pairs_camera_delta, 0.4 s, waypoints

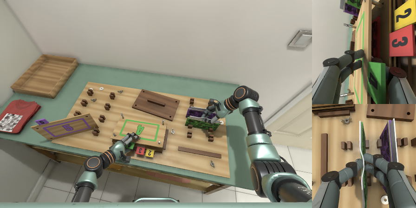R 259 75 808, -47 46 75, 19 -78 60, 0, tips 0 -9 146, 12 7 147, -12 8 147. L -100 175 778, 64 -34 69, -8 86 50, 0, tips 0 9 146, 12 -6 145, -12 -8 146. Base. Head 0 54. Camera 1641, 0 -58 -81

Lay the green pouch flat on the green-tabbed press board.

R: position x=-1 y=-2 z=-2 rotation rx=+0.2 ry=+0.4 rz=+0.4 grip=+1 thumb thumb_x=+0 thumb_y=+8 thumb_z=-3 index index_x=+0 index_y=-7 index_z=-3 middle middle_x=+0 middle_y=-7 middle_z=-3 | L: position x=+0 y=+2 z=+0 rotation rx=-0.5 ry=+0.1 rz=+0.2 thumb thumb_x=+0 thumb_y=-24 thumb_z=-13 index index_x=+0 index_y=+17 index_z=-8 middle middle_x=+0 middle_y=+20 middle_z=-10 | base forward=+0 left=-1 turn_left=+0.0
